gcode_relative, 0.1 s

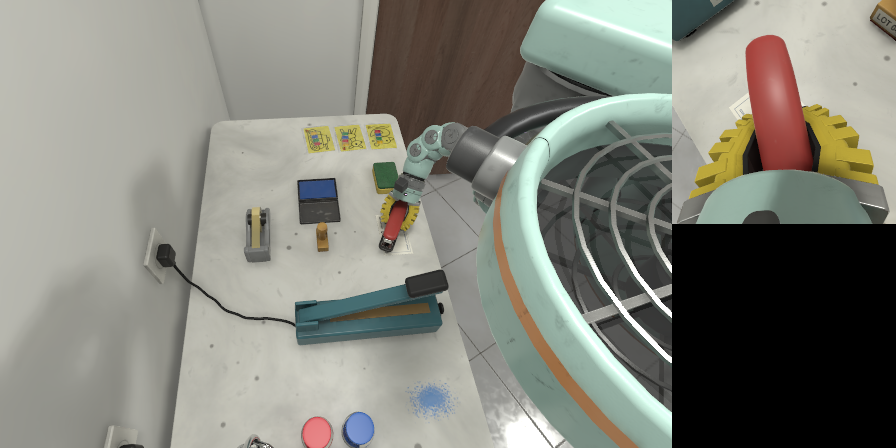R 431 -47 41, -15 67 -73, 97 23 1, 20. Camera 241 464 797, 33 -45 -83, -78 -63 3

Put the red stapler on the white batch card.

G91 G1 X-1.6 Y0.0 Z-1.8 A0.1 B0.2 C-0.3 S7.0
